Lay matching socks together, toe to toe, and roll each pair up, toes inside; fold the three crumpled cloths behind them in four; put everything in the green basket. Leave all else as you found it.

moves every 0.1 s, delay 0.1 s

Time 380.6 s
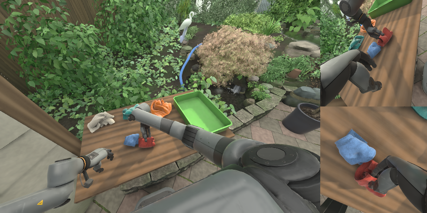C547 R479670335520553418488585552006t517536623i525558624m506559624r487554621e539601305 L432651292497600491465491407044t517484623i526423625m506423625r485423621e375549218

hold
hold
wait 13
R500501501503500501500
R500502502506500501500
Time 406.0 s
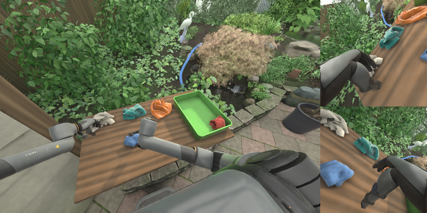C547 R478652343501600500478500598096t516490623i529603624m506604625r482604621e565615282 L398652344502600508489508401040t517481623i526425625m506425625r485424621e379557242

R469512492t501498500i500501500
R473512493r500501500
R476512494e482497508
R479513495t500499500e486494513
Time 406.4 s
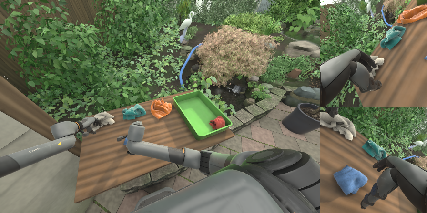C547 R464658340500600500479500598096t517489622i529604624m506606625r482606621e554615283 L397652346502600508489508401040t517481623i526425625m506425625r485424621e379558244

R481514496e486496509
R483515496500500500500e485498502
R485514496e485499500
R487512496
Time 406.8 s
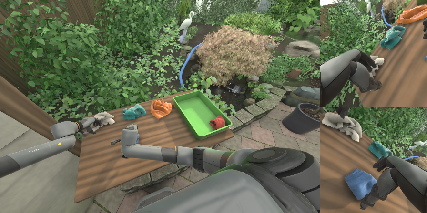C547 R455664338500600500479500598096t517488622i529605624m506606625r482606621e547614287 L397652346501600508489508401040t517481623i526425625m506425625r485424621e379558244

R490510498
R495506499
hold
hold
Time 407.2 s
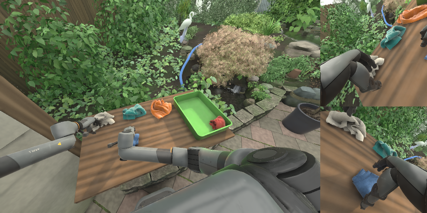C547 R451668337500600500479500598096t517488622i529605624m506606625r482606621e543613287 L397652346501600508489508401040t517481623i526425625m506425625r485424621e380558244

R500503500
R500507500500499500500t500501500r500499500
R500510500500498500500
R501512500500498500500
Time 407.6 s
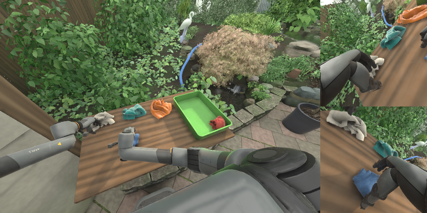C547 R451670337500600500478500598096t517488622i529605624m506606625r482606621e543613286 L397652346501600508489508401040t517481623i526425625m506425625r485424621e379558244

R501513500500498500500
R501512499500498500500
R500509499500498500500
R500506500
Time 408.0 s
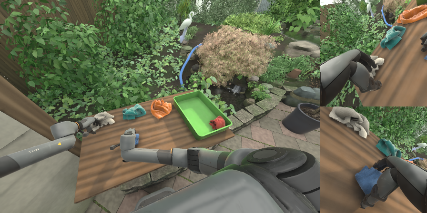C547 R451675337501600500475500597096t517489622i529605624m506606625r482605621e543613286 L397652346501600508489508401040t517481623i526425625m506425625r485424621e379558244

hold
hold
Rt499504502i500496501m500498500r500498500
R500500500m500496500r500496500
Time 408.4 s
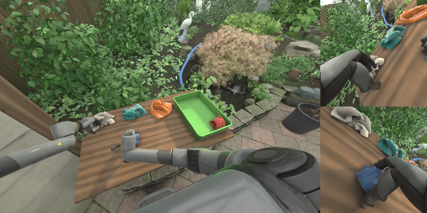C547 R451677337500600500474500597096t517489622i529605624m506606625r482605621e543613286 L397652346501600508489508401040t517481623i526425625m506425625r485424621e379558244

Rt500507501i500495501m500498500r500499500
R500500501t500505501i500495500m500496500r500496500
R500500502m500493500r501494500
R500500502t500501500i500496500m500496500r501491500
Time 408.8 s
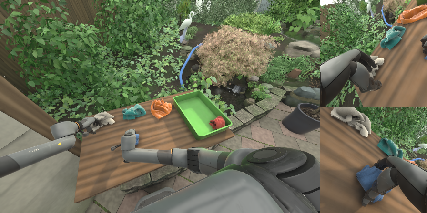C547 R451677337500600500474500597088t517495624i528598625m506602625r483601621e543613286 L397652346501600508489508401040t517481623i526425625m506425625r485424621e379558244

R499500502t500503500i500496500m500494500r500495500
R499500502t500507500i500496500m500495500r500496500
R500500502499500500500i500496500m500493500r500496500
R500499503t500507499i500496500
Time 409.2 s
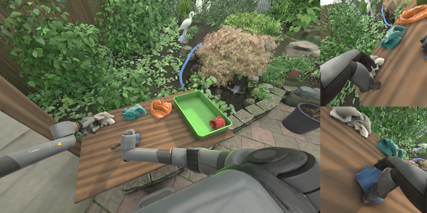C547 R451677338500600500474500597076t517501625i528593625m506594625r483594621e542613286 L397652346501600508489508401040t517481623i526425625m506425625r485424621e379558244

R499499503499500500500t500507499i500496500m500495500r500496500
R499499503498500500500t500503500i500496500m500495500r500496500
R500499503t500503500i500496500m500495500r501494500
R500499503499500499500t500504500i500496500m500495500
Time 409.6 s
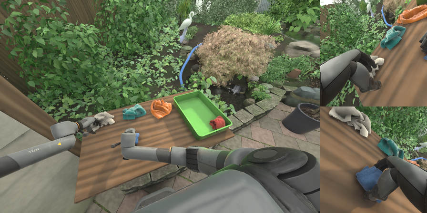C547 R450677339500600497474503597065t517507624i527588625m506588625r484589621e541613287 L397652346501600508489508401040t517481623i526425625m506425625r485424621e379558244

R499500502498500499500t500503500i500496500m500495500r500496500
R499499502t500503500i500496500m500495500r500495500
R499499503497500499500t500504500i500495500m500495500
R499499503497500499500i500495500m500495500r500495500
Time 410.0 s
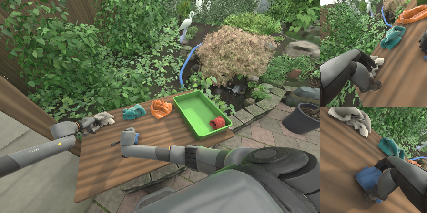C547 R450676340502600495474505596056t517510624i527583625m506582625r484583621e540612288 L397652346501600508489508401040t517481623i526425625m506425625r485424621e379558244

R499499503497500499500t500504500i500495500m500495500r500495500
R500499503496500499500t500504500i500495500m500495500r500495500
R499499502496500499500t500504500i500495500m500495500r500494500
R500499502t500504500i500495500
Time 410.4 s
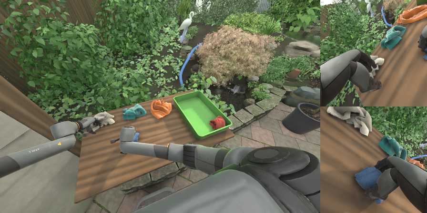C547 R450676341503599489474511596046t517514624i526577625m506576625r485577621e538611289 L397652346501600508489508401040t517481623i526425625m506425625r485424621e379558244

R500499502499500500500t500504500i500496500
Rt500505500
R500500500t500502500i500498500m500498500r500496500
Rt500508499i500494499m500496499r501493500
